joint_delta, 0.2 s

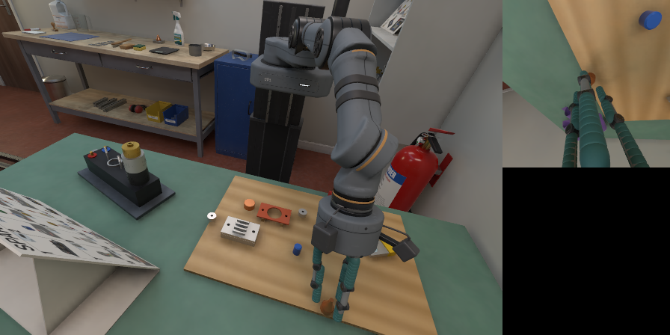R joints -35 20 77 48 -8 43 72, 757 252 50, 29 11 -95, -89 -32 -31, 40. Torso joints 888. Base. Camera 1008 124 507, -78 -16 -60, -26 96 8

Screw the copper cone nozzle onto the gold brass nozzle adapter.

R516479537458497503506500 B500500500
